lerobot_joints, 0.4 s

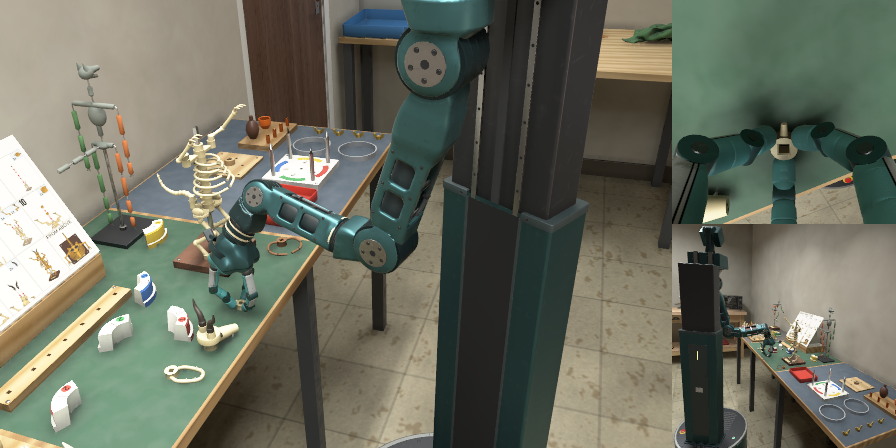R joints 73 10 92 28 -73 135, 246 -374 796, 0 0 -100, -87 49 0, 16, tips 0 -16 152, 14 8 152, -15 9 152. Torso joints 704. Base. Camera 760 601 1592, -54 -68 -50, -77 64 -4
{"j1.pos": 72.9, "j2.pos": 9.6, "j3.pos": 92.2, "j4.pos": 27.8, "j5.pos": -72.6, "j6.pos": 134.7, "grip.pos": 11, "thumb_x.pos": 0.0, "thumb_y.pos": -15.6, "thumb_z.pos": 152.0, "index_x.pos": 13.6, "index_y.pos": 7.8, "index_z.pos": 151.9, "middle_x.pos": -14.8, "middle_y.pos": 8.5, "middle_z.pos": 152.0, "t1.pos": 704.1, "forward.pos": 0.0, "left.pos": 0.0, "turn_left.pos": 0.0}

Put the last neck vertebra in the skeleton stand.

{"j1.pos": 72.9, "j2.pos": 9.9, "j3.pos": 94.3, "j4.pos": 27.5, "j5.pos": -74.6, "j6.pos": 135.9, "grip.pos": 0, "thumb_x.pos": 0.0, "thumb_y.pos": -6.5, "thumb_z.pos": 147.7, "index_x.pos": 1.5, "index_y.pos": 0.4, "index_z.pos": 144.8, "middle_x.pos": -2.2, "middle_y.pos": 1.8, "middle_z.pos": 145.4, "t1.pos": 704.1, "forward.pos": 0.0, "left.pos": 0.0, "turn_left.pos": 0.0}
